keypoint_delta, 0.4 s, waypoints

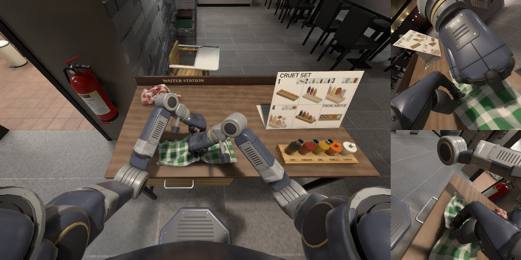R 10 563 268, 0 100 0, -100 0 7, 0, tips 14 37 124, 22 50 125, 6 51 126, -10 43 56, -22 42 51. L 9 567 374, 0 100 0, -100 0 -7, 0, tips 12 -37 124, 24 -48 125, 8 -52 124, -11 -43 56, -22 -41 51. Base. Head 0 54. Camera 1451, 0 81 58, 100 0 0

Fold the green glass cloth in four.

R500499499500499500500499500t506536482i497484492m499483490r499500500l500500500 L501498502497499499497500499t508463482i493517491m496515492r500500500l501501500 B500500500
